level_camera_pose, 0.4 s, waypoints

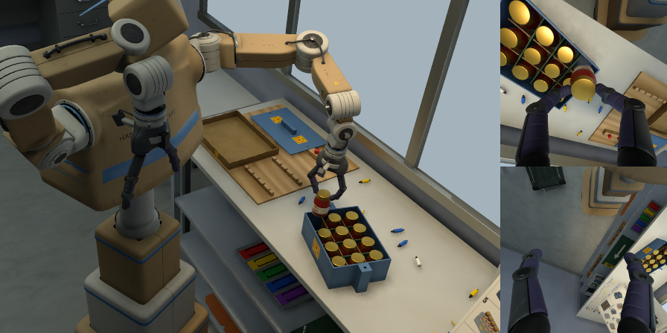R -144 711 886, 0 100 0, 54 0 84, 126, tips 0 -74 146, 0 74 147. L 293 1035 1289, -5 100 3, -87 -5 50, 34, tips 0 25 146, 0 -25 146. Base. Camera 1222, 4 59 80, 100 -7 0
R464678472500600500554500584126t500500500i500500500 L573759572495600503413495550034t500500500i500500500 B500500500

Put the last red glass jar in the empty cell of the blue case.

L573772572495600503414495550019t500483495i500524492 B499500500
